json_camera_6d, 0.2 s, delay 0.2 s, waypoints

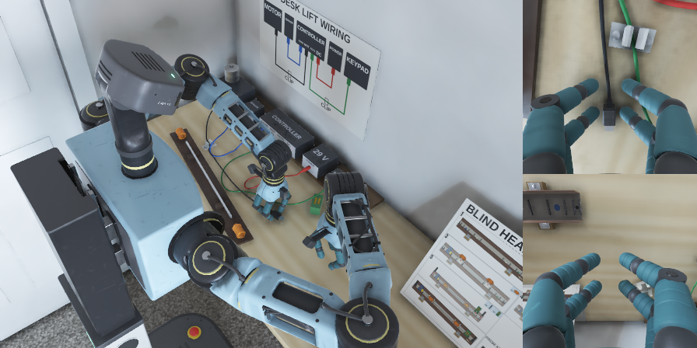R 161 182 1139, 1 69 72, -60 -57 55, 20, tips 19 -18 131, 19 18 131, -19 18 131, -19 -18 131. L 28 102 1463, -3 66 75, 70 -52 49, 24, tips 19 20 131, 19 -20 131, -19 -20 131, -19 20 131. Base. Camera 1142, 0 -69 -72
{"right": {"position": [0.161, 0.182, 1.139], "rotation": [-0.797, 0.440, -0.414, -0.604, -0.575, 0.552], "gripper": 0.020, "thumb": [0.019, -0.018, 0.131], "index": [0.019, 0.018, 0.131], "middle": [-0.019, 0.018, 0.131], "ring": [-0.019, -0.018, 0.131]}, "left": {"position": [0.028, 0.102, 1.463], "rotation": [-0.711, -0.538, 0.452, 0.702, -0.518, 0.489], "gripper": 0.024, "thumb": [0.019, 0.020, 0.131], "index": [0.019, -0.020, 0.131], "middle": [-0.019, -0.020, 0.131], "ring": [-0.019, 0.020, 0.131]}, "base": [0.000, 0.000, 0.000]}

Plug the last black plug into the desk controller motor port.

{"right": {"position": [0.161, 0.182, 1.140], "rotation": [-0.797, 0.439, -0.415, -0.604, -0.574, 0.553], "gripper": 0.020, "thumb": [0.019, -0.018, 0.130], "index": [0.019, 0.018, 0.132], "middle": [-0.019, 0.017, 0.131], "ring": [-0.019, -0.017, 0.130]}, "left": {"position": [0.028, 0.103, 1.465], "rotation": [-0.712, -0.539, 0.450, 0.702, -0.519, 0.488], "gripper": 0.013, "thumb": [0.019, 0.015, 0.131], "index": [0.019, -0.014, 0.131], "middle": [-0.019, -0.016, 0.132], "ring": [-0.019, 0.016, 0.132]}, "base": [0.000, 0.000, 0.000]}
